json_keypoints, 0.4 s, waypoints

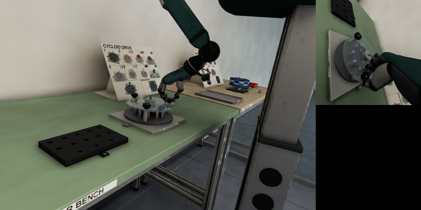R 298 1 88, 13 -28 -95, 92 39 0, 18, tips 13 29 124, 24 61 125, 6 63 125. Base. Camera 16 809 297, 36 -89 -27, -91 -41 12
{"arm": {"points": [283.1, 35.5, 201.8, 280.6, -6.1, 87.7, 315.6, 8.8, 87.8], "thumb": [13.5, 28.8, 123.7], "index": [24.5, 60.8, 124.6], "middle": [6.3, 63.0, 124.9]}, "base": [0.0, 0.0, 0.000]}

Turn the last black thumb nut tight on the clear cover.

{"arm": {"points": [297.5, 11.7, 207.2, 287.1, -1.5, 87.7, 310.8, 0.6, 87.8], "thumb": [18.4, 56.9, 112.6], "index": [21.6, 47.5, 119.4], "middle": [5.7, 48.2, 119.2]}, "base": [-0.1, 0.0, 0.000]}
